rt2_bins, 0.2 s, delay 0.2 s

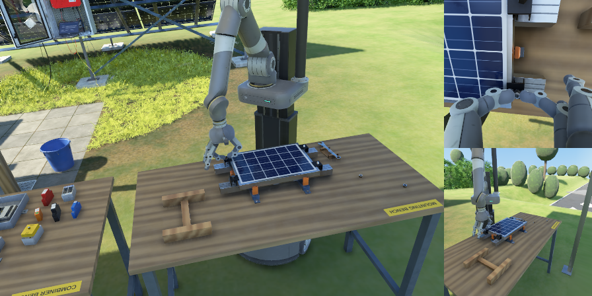R 457 33 87, -6 5 -100, 71 -70 -8, 8, tips 0 -18 158, 30 98 175, 0 13 160, -30 98 176. Base. Camera 1420 777 869, -67 -53 -51, -58 81 -9

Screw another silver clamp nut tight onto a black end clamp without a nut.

0 127 128 128 128 128 43 255 128 128 128 128 128 128 128 128 128 128 128 128 128 128 128
